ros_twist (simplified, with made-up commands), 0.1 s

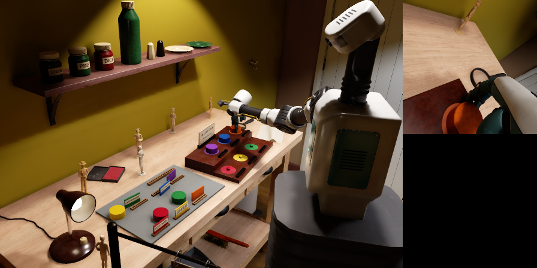R 355 -792 957, -3 -2 -100, 22 -98 1, 48, tips 15 15 124, 24 78 125, 7 79 125, -10 43 56, -22 42 51. Base. Camera 190 878 1684, 18 -89 -42, -98 -21 2

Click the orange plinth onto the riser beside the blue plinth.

twist: {linear: {x: -0.005, y: -0.001, z: -0.020}, angular: {x: 0.00, y: 0.00, z: 0.00}}
gripper: {position: 0.034}
thumb: {thumb_x: 0.000, thumb_y: 0.000, thumb_z: 0.000}
index: {index_x: 0.000, index_y: 0.000, index_z: 0.000}
middle: {middle_x: 0.000, middle_y: 0.000, middle_z: 0.000}
ring: {ring_x: 0.000, ring_y: 0.000, ring_z: 0.000}
little: {little_x: 0.000, little_y: 0.000, little_z: 0.000}
cmd_vel: {linear: {x: 0.000, y: 0.000}, angular: {z: 0.00}}
